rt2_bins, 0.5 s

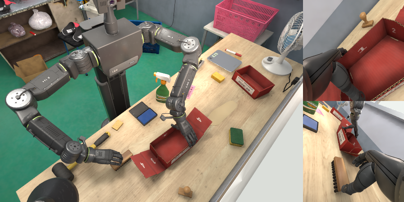R 488 -329 81, 14 23 -96, 55 79 27, 62, tips 13 2 104, 17 77 105, 4 76 106, -11 77 102, -23 77 91. L 600 9 64, -6 0 -100, -100 3 6, 81, tips 12 32 88, 17 -110 90, 3 -111 91, -10 -111 88, -26 -106 69. Base. Camera 838 -388 919, -47 39 -79, 63 77 0

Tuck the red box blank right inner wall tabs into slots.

0 188 135 123 137 121 157 59 128 128 128 128 128 128 128 128 128 128 128 128 128 128 128 128 128 128 128 128 128 0 128 128 129 128 128 128 128 128 128 128 128 128 128 128 128 128 128 128
